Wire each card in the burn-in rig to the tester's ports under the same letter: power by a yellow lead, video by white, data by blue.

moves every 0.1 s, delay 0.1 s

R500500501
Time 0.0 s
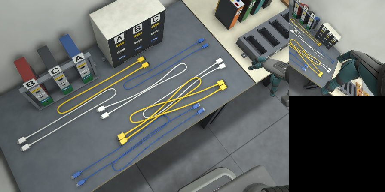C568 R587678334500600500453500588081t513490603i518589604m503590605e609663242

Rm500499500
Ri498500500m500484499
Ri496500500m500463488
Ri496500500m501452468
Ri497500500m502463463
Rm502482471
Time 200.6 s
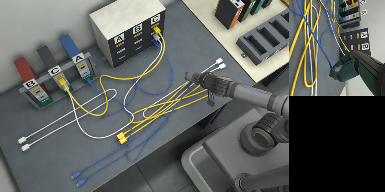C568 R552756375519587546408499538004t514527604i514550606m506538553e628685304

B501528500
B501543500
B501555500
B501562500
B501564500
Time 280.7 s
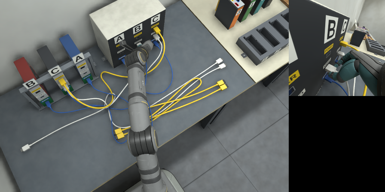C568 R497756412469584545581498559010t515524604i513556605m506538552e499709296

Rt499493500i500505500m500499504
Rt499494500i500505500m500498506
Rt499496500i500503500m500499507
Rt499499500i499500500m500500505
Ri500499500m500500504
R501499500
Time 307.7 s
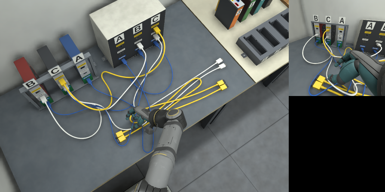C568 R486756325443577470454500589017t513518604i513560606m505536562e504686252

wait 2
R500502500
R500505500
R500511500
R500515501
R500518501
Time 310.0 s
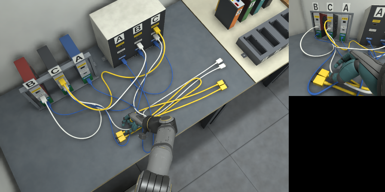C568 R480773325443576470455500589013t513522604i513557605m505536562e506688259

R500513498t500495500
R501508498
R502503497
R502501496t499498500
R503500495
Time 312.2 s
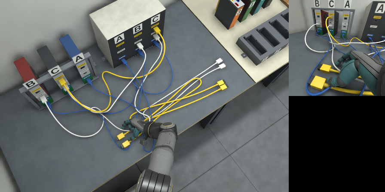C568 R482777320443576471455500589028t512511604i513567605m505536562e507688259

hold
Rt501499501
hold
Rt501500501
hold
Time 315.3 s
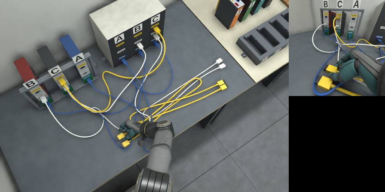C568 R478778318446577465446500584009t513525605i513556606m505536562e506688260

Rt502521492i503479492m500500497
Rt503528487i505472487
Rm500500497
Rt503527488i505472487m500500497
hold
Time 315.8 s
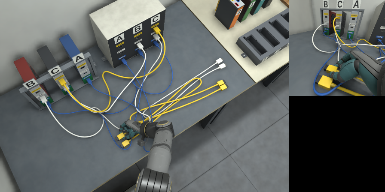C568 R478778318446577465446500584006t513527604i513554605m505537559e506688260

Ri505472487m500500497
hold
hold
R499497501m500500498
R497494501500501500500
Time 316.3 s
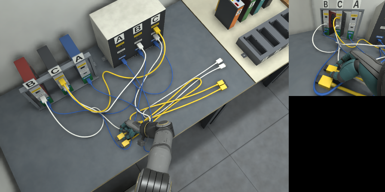C568 R478778318446577465446500584006t512527604i513554605m505537556e506688260

R489488500500504500500
R479483499500508500500m500501498
R466475499500510500500
R456468500500511500500
R450460502500508500500
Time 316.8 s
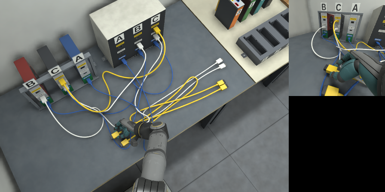C568 R471772318444577469453500588006t512527604i513554605m505538553e503686254

R449454503500504500500
R450449505500499500500
R452446507500496501500
R454449508500497501500
R457454510500501501500
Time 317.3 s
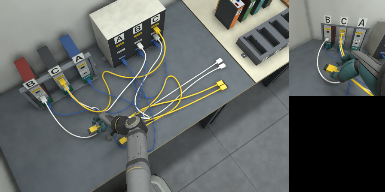C568 R451753320443577471455500589006t512527604i513554605m505538553e498684242

R460464510500508500500
R462473512500514500500
R464481512500520500500
R466487513500523500500
R467490513500525500500
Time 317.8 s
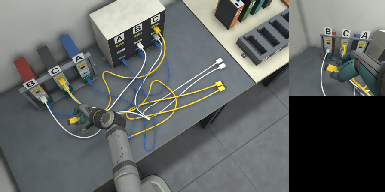C568 R435740324440577479468501595006t512527604i513554605m505538553e497684239

R467491513501526500500
R468491513501526501500
R469491512501526501500
R473492511501525501500e487501504
R476494509500524501500e487502507
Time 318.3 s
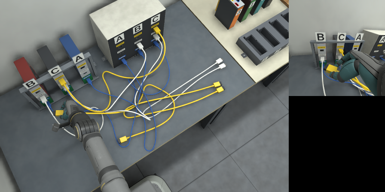C568 R423738329437577501503501600006t512527604i513554605m505538553e495684238

R482496508500522501500e488502507
R485496507501520501500e483503502
R488497507501518501500
R489499506501518500500
R487501506500520500500
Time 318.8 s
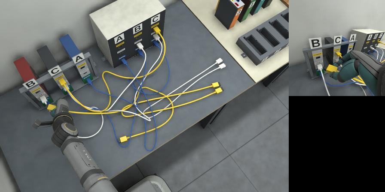C568 R416735333439577520531500595006t512527604i513554605m505538553e488685239

R485501507499523500500
R484501508499525500500
R483501508499525499500
R483501508499526499500
R484502508500526499500
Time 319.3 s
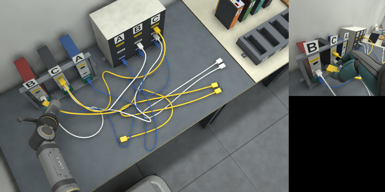C568 R410736336449577537559501581006t512527604i513554605m505538553e469692233

R485503507500525500500
R487506507500524500500t505527488
R488511507500521500500
R489516509499517500500
R489518511499512500500
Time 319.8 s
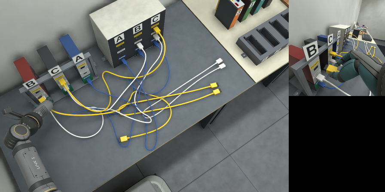C568 R405738340464578552582500557006t512527604i513554605m505538553e452705237

R491516512499507500500
R493512511500504500500
R495507508
hold
hold
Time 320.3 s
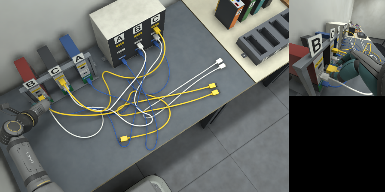C568 R402743343469578554587500549006t512527604i513554605m505538553e445713243

hold
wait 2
Rt506527488
R502499501
hold
hold
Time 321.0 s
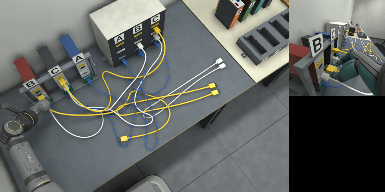C568 R401743344469578554587500549006t512527604i513554605m505538553e445713244

R501499501
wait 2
R499499502499500500500
R497499504498500499500
R496499506497500498500
R495500507497500498500
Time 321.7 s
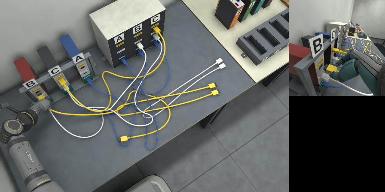C568 R401743344469578554587501549006t513527604i513554605m505538553e445713245

R496500507
R497500506
R497499505499500500500
R498500505
R498500505
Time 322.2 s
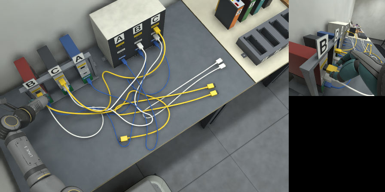C568 R400743346470580552587500549006t513527604i513554605m505538553e445716250

R498500505
hold
hold
hold
hold
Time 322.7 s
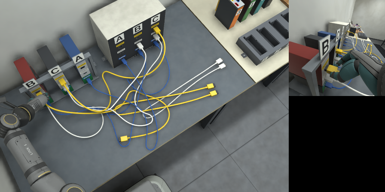C568 R399743347470580551587500549006t511527604i513554605m505538553e444717252

R498500503t508532484i507468483
R496500503t508533483i507467482
R495500504t508533482
R494501506
R494500507i507466481
R495499507
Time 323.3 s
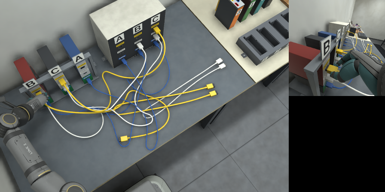C568 R398743348471580552587500549006t511528604i513555605m505538553e444718253

R495498506
R496499506
R496503506t507532483
R496505506
R496506506
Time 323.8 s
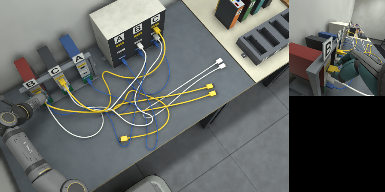C568 R398742348471581551587500549005t509529603i512555605m505538553e444719255

hold
R496502504
R496499504
R496498504
R496498504
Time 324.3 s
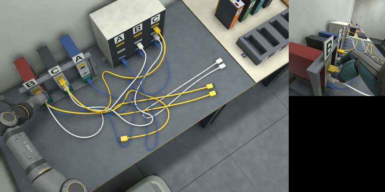C568 R398743349471581552587501549005t508529603i512556605m505538553e444720256

R497501504
R497504504
R497505504
R497505504
R497503504
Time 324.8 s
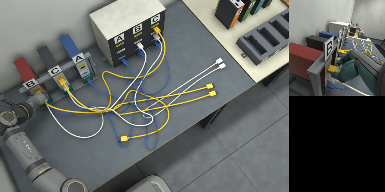C568 R398743349471581552587501549005t509529603i512555605m505538553e444720256

R497501504
R497501503
hold
R500500501
R502500499e502492493
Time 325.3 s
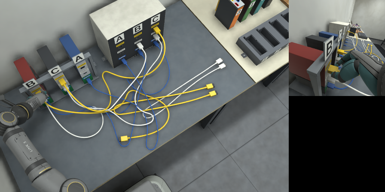C568 R398743349471581552587501549005t509529603i512555605m505538553e444720256

R503500499
R502500499
hold
hold
hold
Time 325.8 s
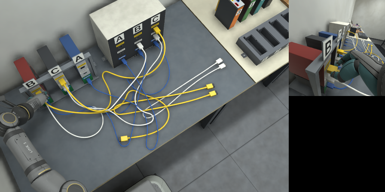C568 R398743348470580552587501549005t511529603i513555605m505538553e445718254

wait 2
Rt503525489i504473488
Rt501509497i501490497
R501499500t500499500i500501500
Rt500499500i499501500
Rt500498500i500501500
Rt500498500i500502500
Rt500493500i500505500m500500501
Rt501493500i500505499m500499505
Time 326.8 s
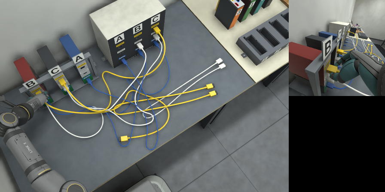C568 R398743348470580552587501549010t511525604i513559606m505538553e445717254

Ri500503500m500498506
Rt502497501i500499500m500499506
R501499500m500500505
R503496498m500501504
R504492495
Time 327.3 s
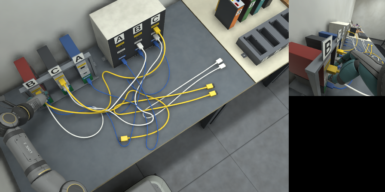C568 R398743348470580551587501549018t512518605i513561605m505536560e445717253

R508485490
R511479484i499499500
R516472477
R519467472
R520465471
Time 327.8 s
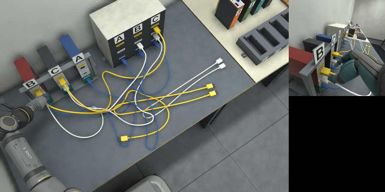C568 R402736343470580552587501550018t513518605i512560605m505537562e446712248

R519467473
R516473479e516481482
R512481485e513486488
R507489492e508491494
R504495497e504496498
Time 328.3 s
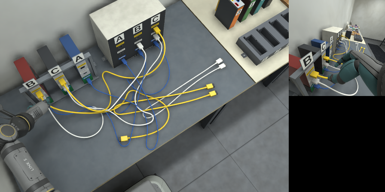C568 R408725333470580552587501550017t513518605i512560605m506537562e453703238

hold
hold
hold
B500499500
B500491500
B501476500
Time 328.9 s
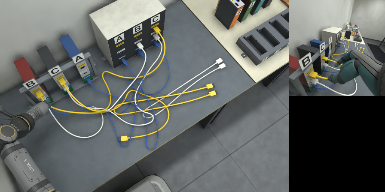C568 R409724333470580552587501549017t513518605i512560605m506537562e454702238

B501460501
B501448501
B501444501
B501447501
B501458501
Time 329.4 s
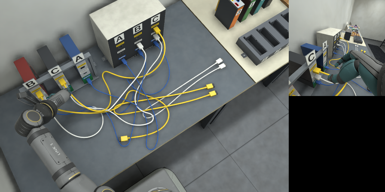C568 R427724345470580551587501550017t513518605i512560605m506537562e470702249

B501473501
hold
hold
hold
hold
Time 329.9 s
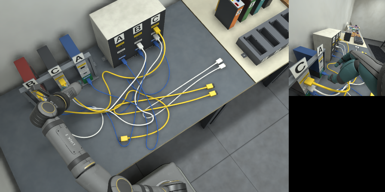C568 R434724350470580551587501550017t513518605i512560605m506537562e480702256

hold
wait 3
R502496501500499500500
R503490502500496499500
R506482502501493498500
R509473503501489497500e510491495
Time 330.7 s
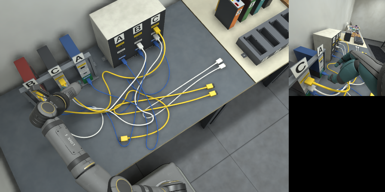C568 R434723350470580551586500551017t513518605i512560605m506537562e480702255

R514464504502486496500e514488492
R519456506503483495500e518486492
R526449508504480493500e524482492
R534445510505477491500e529480493
R543443514506475489500e533479494
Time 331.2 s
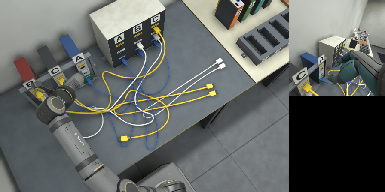C568 R439709351465581547575494566017t513518605i512560605m506537562e486697253

R553445518507475487500e538479496
R564450524508475485500e541479500
R574459529509475483500e545481504
R583471536509476480500e547483508
R590486542509478478500e548486514
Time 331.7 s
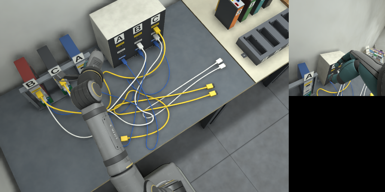C568 R460688358464583542545476586017t513518605i512560605m506537562e501689252

R594501547508479476500e547489519
R594514547506481476500
R592524546504482477500
R589533544503483477500
R588542543503485476500
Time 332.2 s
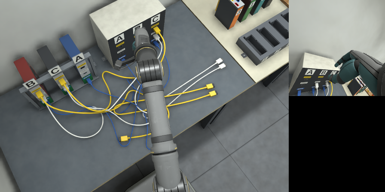C568 R497687375478588542509459591017t513518605i512560605m506537562e520684260

R587551541503486475500e532506531
R585559538502488474500e528508532
R581565534501488473500e525511532
R577570530500490472500e522512532
R573572525499490471500e520514531
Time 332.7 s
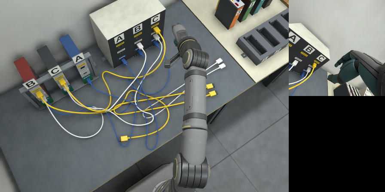C568 R532707392499591542477459588017t513518605i512560605m506537562e533686272

R567572520498491471500e516514530
R561569515497492471500e513515528
R555565510496492473500e510515526
R550559505495493474500e508514523
R544553502494493477500e506513520
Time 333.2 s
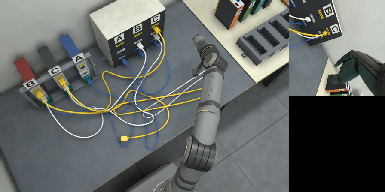C568 R559735400528586542453475585017t513518605i512560605m506537562e539692284

R537545500494494479500e505511517
R530537499495495483500e503510515
R524529499496496486500e502508511
R517521498497497490500e501506508
R510512499
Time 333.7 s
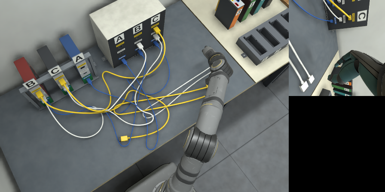C568 R575753400548579539442495581017t513518605i512560605m506537562e542697291

R504506499499499497500
hold
hold
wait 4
R498500500
hold
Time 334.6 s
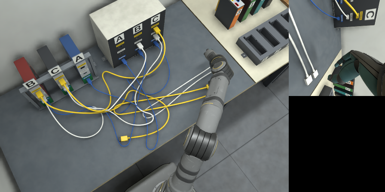C568 R578756399551577538440500580017t513518605i512560605m506537562e542698292

hold
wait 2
R500502500
R500505500
R500511500
R500515500
